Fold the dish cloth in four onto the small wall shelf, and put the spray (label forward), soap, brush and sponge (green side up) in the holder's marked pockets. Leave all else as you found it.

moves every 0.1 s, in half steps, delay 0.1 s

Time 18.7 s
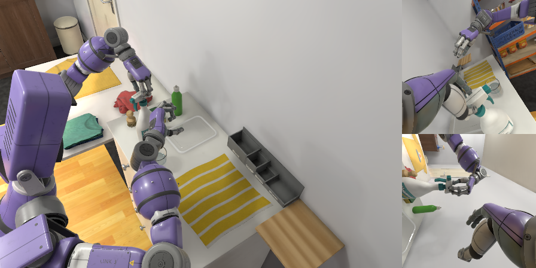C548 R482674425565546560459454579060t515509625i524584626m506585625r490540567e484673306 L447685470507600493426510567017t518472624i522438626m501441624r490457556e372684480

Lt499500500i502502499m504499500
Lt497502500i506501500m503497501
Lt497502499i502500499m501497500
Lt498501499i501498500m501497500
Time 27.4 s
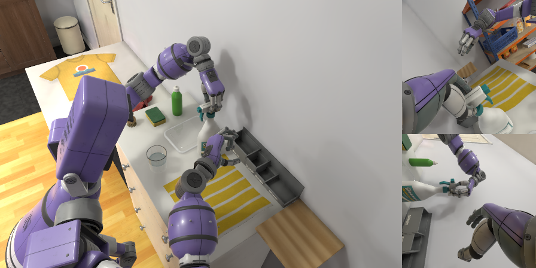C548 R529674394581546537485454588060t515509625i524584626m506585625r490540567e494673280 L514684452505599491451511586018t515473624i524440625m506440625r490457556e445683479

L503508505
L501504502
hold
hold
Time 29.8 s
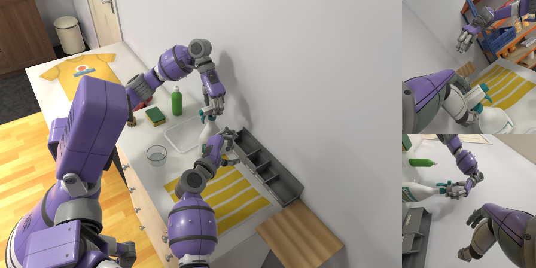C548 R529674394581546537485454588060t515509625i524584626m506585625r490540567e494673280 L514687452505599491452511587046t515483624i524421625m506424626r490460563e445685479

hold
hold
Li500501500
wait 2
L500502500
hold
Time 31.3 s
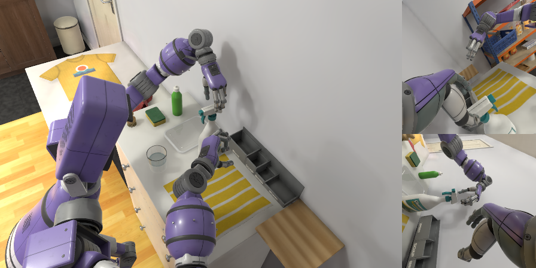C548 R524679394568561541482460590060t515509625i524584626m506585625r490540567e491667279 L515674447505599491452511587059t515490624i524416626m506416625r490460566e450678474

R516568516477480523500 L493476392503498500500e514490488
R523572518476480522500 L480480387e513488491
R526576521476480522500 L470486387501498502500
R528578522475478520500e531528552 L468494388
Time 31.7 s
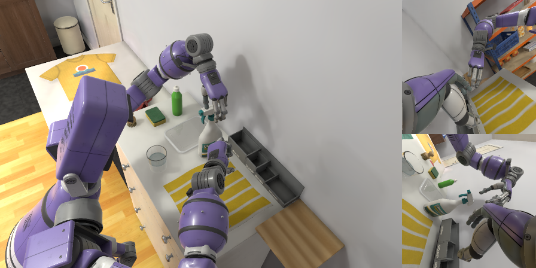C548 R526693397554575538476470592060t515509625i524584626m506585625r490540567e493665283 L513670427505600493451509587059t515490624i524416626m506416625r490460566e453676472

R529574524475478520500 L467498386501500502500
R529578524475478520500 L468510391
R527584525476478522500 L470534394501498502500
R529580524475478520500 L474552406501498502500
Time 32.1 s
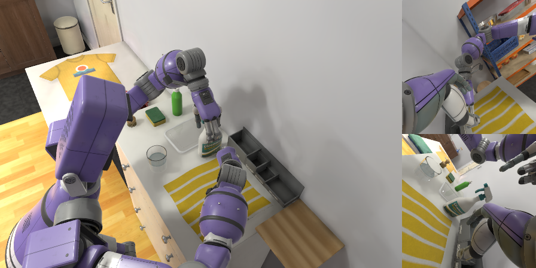C548 R532711402534589530463484592060t515509625i524584626m506585625r490540567e501676298 L505672402504600494450507586059t515490624i524416626m506416625r490460566e457674468

R529580524475480520500e519536587 L477578426501498502500
R529580524475480520500 L483596444501498502500
R527578525478482518500 L488608462501498502500
R526570523480482516500 L493614473
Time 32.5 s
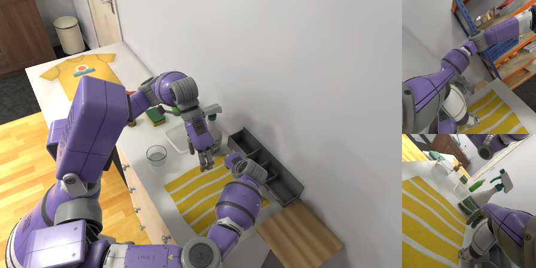C548 R537726406519596519453492588060t515509625i524584626m506585625r490540567e504682312 L501687390503600496448505586059t515490624i524416626m506416625r490460566e459679467

R521554517484488511500 L495616479501498502500e489554512
R512536511489492508500 L494616480e488554511
R508518504 L492614479501498502500e492552503
R503506500497500500500 L495610479e493554500
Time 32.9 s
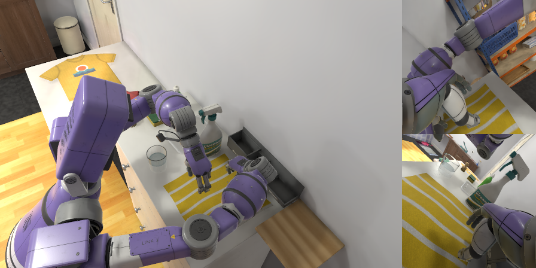C548 R540736409510599511446496584060t515509625i524584626m506585625r490540567e503689331 L500714385502600497447503585059t515490624i524416626m506416625r490460566e458693470

R502500499 L496608481503500500500e495552496
L496602483503500500500e495550496
R500500500500500500500 L495574486
R500500500 L496550491500498500500
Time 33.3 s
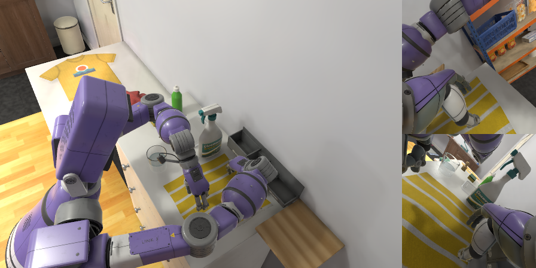C548 R540736409510599510446497584060t515509625i524584626m506585625r490540567e503688331 L499732382501600499447501585059t515490624i524416626m506416625r490460566e457701469

L499524496
hold
hold
hold
Le500484503
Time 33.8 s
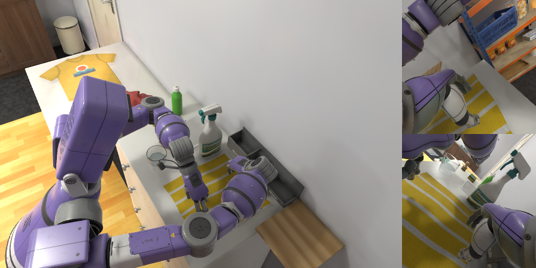C548 R540736409510599510446497584060t515509625i524584626m506585625r490540567e503688331 L499737381501600499446502584059t515490624i524416626m506416625r490460566e456705469

Le500462507
Le501446509
Le501442509
Le501440504
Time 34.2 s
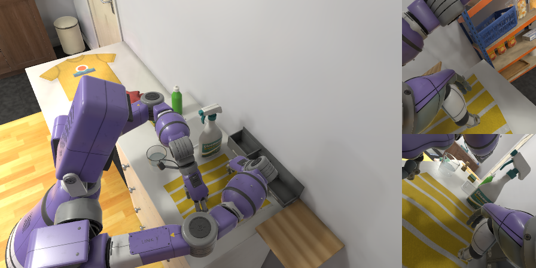C548 R540736409510599510446497584060t515509625i524584626m506585625r490540567e502688331 L499737381501600499446502584059t515490624i524416626m506416625r490460566e456699470

Le500442503
Le500446500
hold
hold
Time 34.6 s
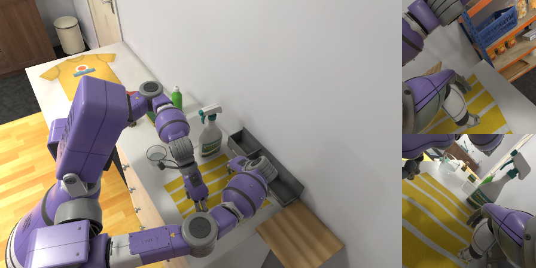C548 R540736409510599510446497584060t515509625i524584626m506585625r490540567e503689331 L499737381501600499446501584059t515490624i524416626m506416625r490460566e456687471

hold
R500504500 L500502500
R498518501 L500516500
R498534501500498500500 L500534500
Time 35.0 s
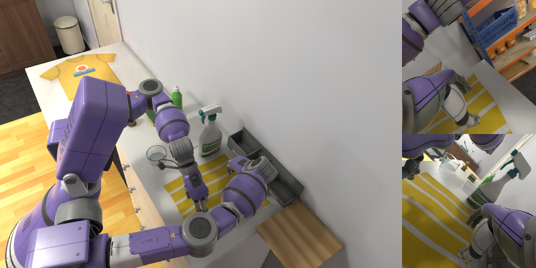C548 R540737409510599510446497584060t515509625i524584626m506585625r490540567e503689331 L499737381501600499446502584059t515490624i524416626m506416625r490460566e456686471

R498540501 L500542500500498500500
R500540503 L498540501
R498534501 L498534501e500512497
R498528501 L498528501
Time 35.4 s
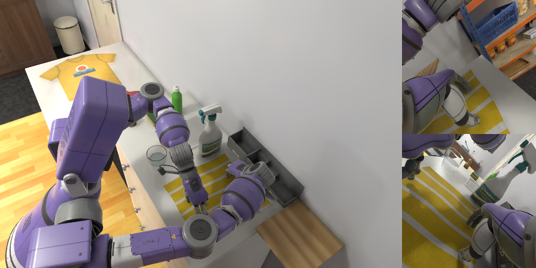C548 R540745409510599510445497584060t515509625i524584626m506585625r490540567e502693332 L499745381501600499446502584059t515490624i524416626m506416625r490460566e457690471

R500516500 L500516500
hold
L501510502t500500501
Rt501501500
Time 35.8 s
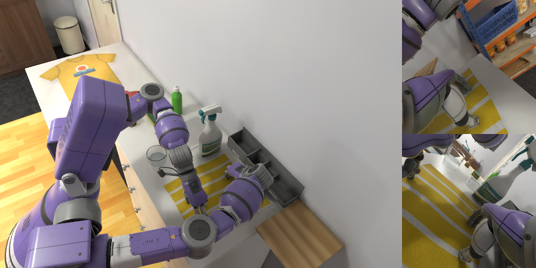C548 R539747409510599510445497584061t514509624i524584626m506585625r490540567e502694332 L499747381501600499446502584060t515491624i524416625m506416625r490460566e457691470

Rt501503500i500498500m500497500 Lt500495501i500503500m500503500
Rt500505500i500496500m500495500 Li500505500m500505500
hold
Rt501505500i500495500m500495500 Li500505500m500505500
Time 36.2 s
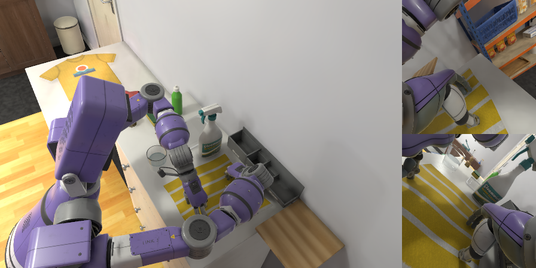C548 R539747409511599510445498584057t514509624i524582626m506581625r490540567e502694332 L499747381501600500446501584056t514491625i524419625m506419625r490460566e457690470

Ri500495500m500495500 Li500505500m500505500
Rt501505500i500495500m500495500 Li500505500m500505500
Rt501505500i500495500m500495500 Lt501500500i500505500m500505500
Rt501505500i500494500m500495500 Li500505500m500505500
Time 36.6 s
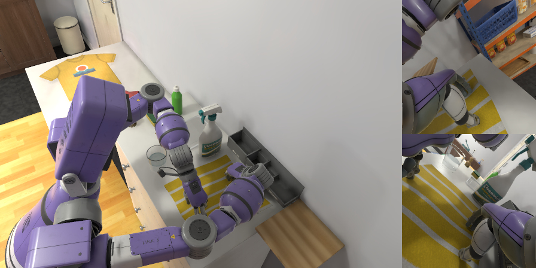C548 R539747409511599510445497584051t514511624i524578626m506575625r490540567e502694332 L499747381501600499446501584051t514491625i524424626m506425625r490460566e457690470

R502508499t501505500i500494500m500495500 Li500505500m500505500
Rt501506500i500494500m500495500 Li500505500m500505500
Ri500494500m500495500 Li500505500m500505500
Rt501505500i500493499m500495500 Li500506500m500505500
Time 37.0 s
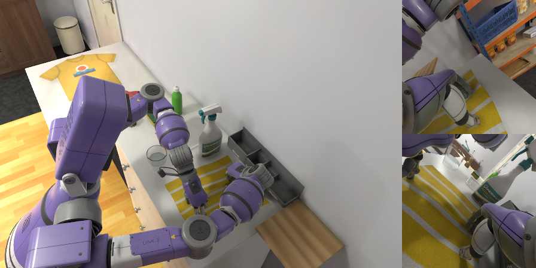C548 R539747409510599510445497584042t515515624i524573626m506569625r490540567e502694332 L499747381501600499446501584047t515491624i524429626m506431625r490460566e457691470

Rt500505500i500492499m500495500 Li500506500m500505500
Rt500505500m500495500 Li500506500m500505500
Rt500505500i500495500m500495500 Li500506500m500505500
Rt501505500i500496500m500495500 Li500506500m500505500
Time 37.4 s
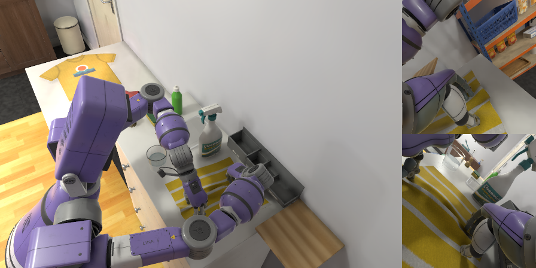C548 R539747409510599510445497584032t514518624i524565625m506563625r490540567e502694332 L499747381501600499446502584041t515492624i524435626m506437625r490460566e457691470

Rt501506500i500496500m500495500 Li500506500m500505500
Rt501505500i500495500m500495500 Li500506500m500505500
Rt501506500i500495500m500495500 Li500506500m500505500
Rt500506500i500494500m500495500 Li500506500m500505500
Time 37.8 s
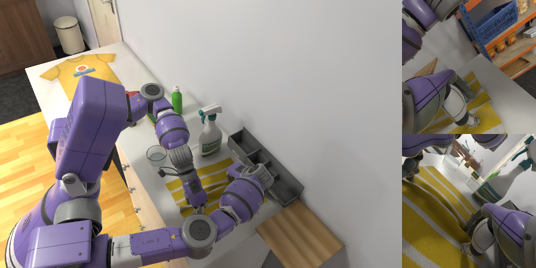C548 R539747409510599510445497584021t515523624i524561626m506557626r490540567e502694332 L499747381501600499446502584033t515491624i524443626m506444625r490460566e457691470

Rt500505500i500494500m500495500 Li500506500m500505500
Rt500505500i499493499m500494499 Li500506500m500505500
Rt500505500i499492499m500494499 Li500506499m500505500
Rt500505500i499492499m500495500 Lm500505500
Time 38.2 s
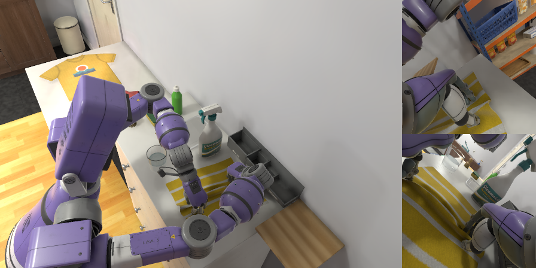C548 R539746410510599511445496584011t515529624i524558626m506551625r490540567e502694332 L499747381501600499446502584027t515491624i524449626m506449625r490460566e457691470

Rt500505500i500493499 Lt500491500i499502499m500501500
Rt500505500i500493499 Lt501486499i499503499m500502499r500500499
Rt500505500i500493499 Lt501481498i498505498m500503498r500500497
Rt500506500 Lt501481498m500505498
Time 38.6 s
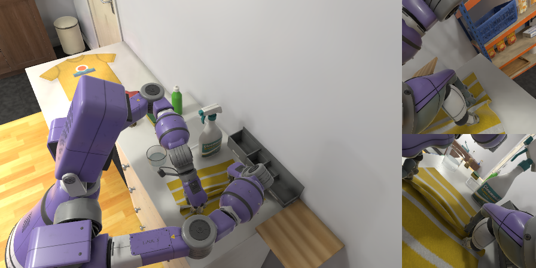C548 R539747409510599511445496584001t515533625i524551626m506548626r490540567e502694332 L499747381501600500446501584017t515486624i523456624m506453625r490460565e457690470

Rt500504500 Lt501485498i499503499m500505498r500500497
Rt500506498i498497499m500496498r500500499 Lt501490499m500504499r500500497
Rt501510496i497495498m500493496r500500497 Lt501493500
Rt501514495i497493497m499492495 Lr500500497
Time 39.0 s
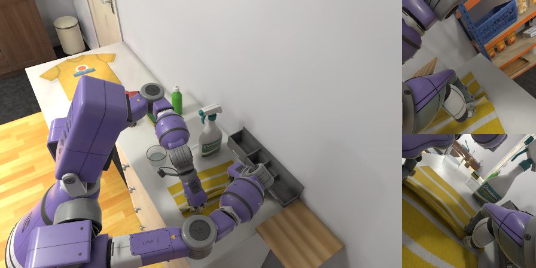C548 R539747409510599510445497584000t515535625i524550625m506549626r490540566e502694332 L499747381501600499446501584000t515472623i522458622m506457623r490460561e457691470

Rt501514496m499492496r500500497 Lt501492499r500499497
Rr500500497
Lr500499498
Rr500500497 Lr500499498
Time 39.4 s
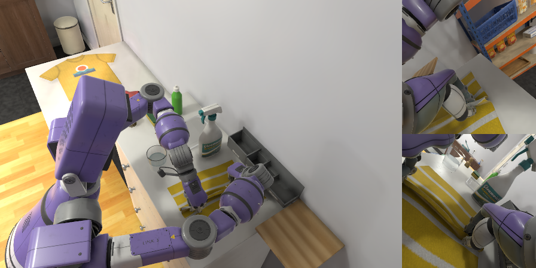C548 R539747409510599510445497584000t515535625i524549625m508548626r490540562e502694332 L499747381501600499446501584000t515472623i522458623m506457623r490459558e457691470

Rr500501497
Lr500499499
Rr500501497
hold
Rr500501498
